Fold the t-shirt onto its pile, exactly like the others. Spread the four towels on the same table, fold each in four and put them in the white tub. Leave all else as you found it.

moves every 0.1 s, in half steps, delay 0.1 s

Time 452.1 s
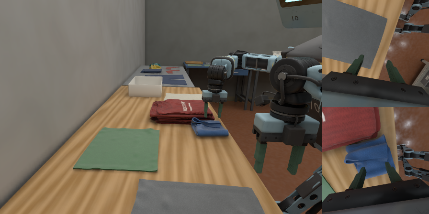C518 R566591498500600500600500498055e610527560 L567572353500600500600500498065e613524291

hold
hold
R497500499498492501460
R497502497498484501460
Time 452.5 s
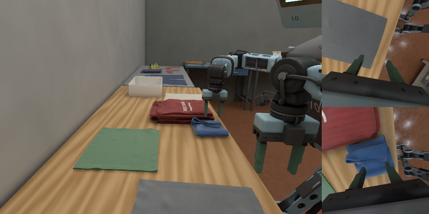C518 R566591498500600500600500499055e610527560 L567572353500600500600500498065e613524291

R498502494500478500460
R497500492500470500470
R497500492498466501500
R497502492498464501500
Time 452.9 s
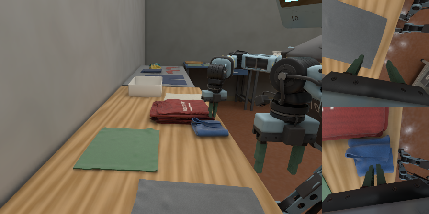C518 R565591496500600499598500519004e609527560 L567572353500600500600500498065e613524291

R497504492498464501500
R497502492498464501500
R495502493498464501500
R496504495498464501500e497496499
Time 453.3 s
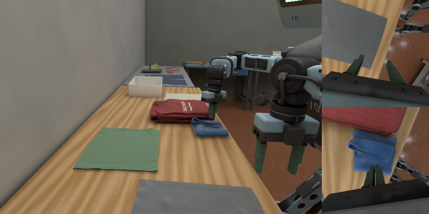C518 R564591495500600498589501545004e608528559 L567572353500600500600500498065e613524291

R498504494498464501500
R497502492498464501500
R497504492498464501500
R496504495499464503500
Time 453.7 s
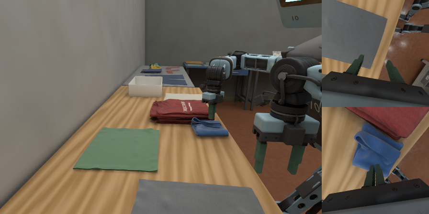C518 R564592493500600496573502568004e607528558 L567572353500600500600500498065e613523291

R496506495497462503500
R497508492496462501500
R497510492498464501500
R495510493499464503500e494498496
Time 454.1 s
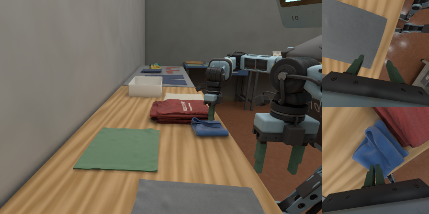C518 R563594492500600495551505586004e607529558 L567572353500600500600500498065e613523291

R495512493499464503500
R496512495499464503500
R499516496499464503500
R497520499499466503500
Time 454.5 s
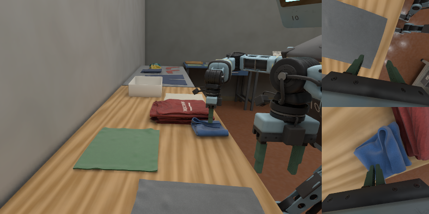C518 R562596491500600494524506597004e605529557 L567572353500600500600500498065e613523291

R497528499498472501500
R500534500498480501500
R500532500498488501500
R500526500498492501500
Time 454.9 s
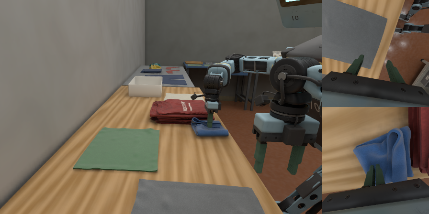C518 R562603490500600493505507600004e605532557 L567572353500600500600500498065e613523291

R500514500
hold
R500500500500500500497
hold
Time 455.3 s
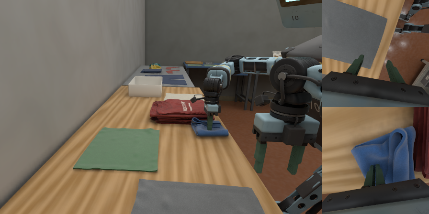C518 R562605490500600492503508600004e605534556 L567572353500600500600500498065e613523291

R500500500500500500505
R500500500500500500507
hold
hold
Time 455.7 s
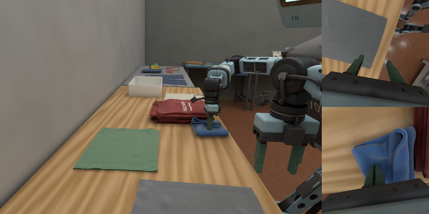C518 R562605490500600492503508600004e605534556 L567572353500600500600500498065e613523291

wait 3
R500502500
hold
R500502500
hold
R500502500
hold
hold
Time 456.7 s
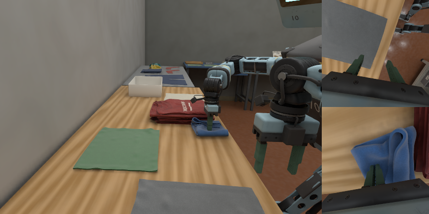C518 R562606490500600492503508600004e605534556 L567572353500600500600500498065e613523291

hold
R500500494
R498502482
R497502469
R498500460
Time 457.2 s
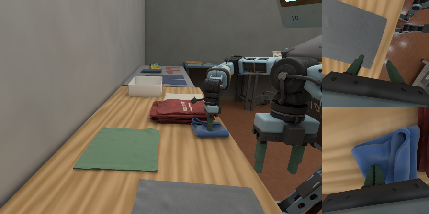C518 R562606488500600492503508600004e603534555 L567572353500600500600500498065e613523291

R497500452
R498500448
R497500446501500502500
R499500445
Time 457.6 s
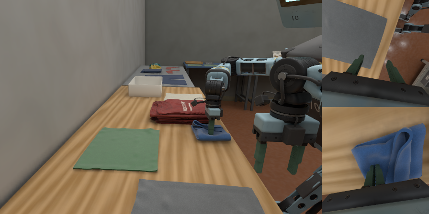C518 R561606477500600492503508600004e597535549 L567572353500600500600500498065e613523291

R499498445
R497498446
R497500444
R497502446
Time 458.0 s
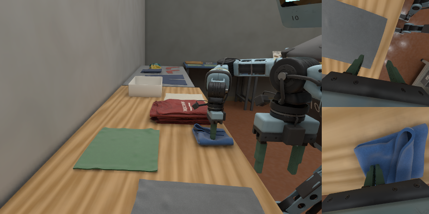C518 R560606465500600492503508600004e589537541 L567572353500600500600500498065e613523291

R498500448
R497500452
R498500460
R498500471
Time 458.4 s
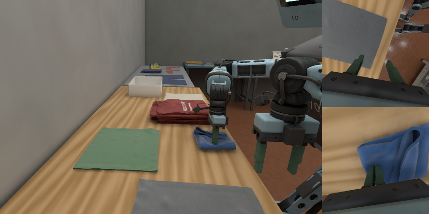C518 R560606454500600493503507600004e583538531 L567572353500600500600500498065e613523291

R499500481
hold
hold
hold
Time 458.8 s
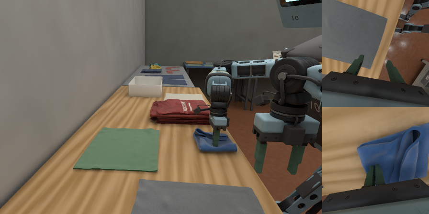C518 R560606450500600492503508600004e581539527 L567572353500600500600500498065e613523291

hold
R500492500
R499484503
R499474504500498500500
R500468506
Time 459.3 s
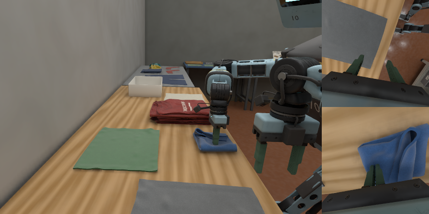C518 R560604451500600492502508600004e582538528 L567572353500600500600500498065e613523291

R499472504
R501482502
R501490502
hold
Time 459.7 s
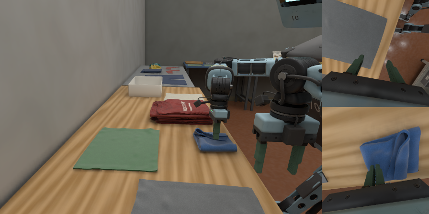C518 R560598451500600492502508600004e582535529 L567572353500600500600500498065e613523291

hold
hold
R501500515499500498540
R501500532497500499540
R502500546496500501540
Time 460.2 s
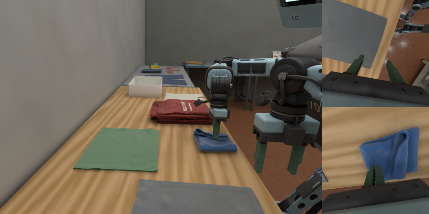C518 R560598453500600492502508600005e583535530 L567572353500600500600500498065e613523291

R504502552498500501540
R503502550497500499540
R502500546496502499534
R501500538
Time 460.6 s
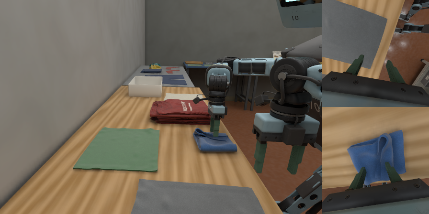C518 R560598463500599490502510599062e589535540 L567572353500600500600500498065e613523291

R503502526497500499500
R501506515
R500514506498500501500
R501528502
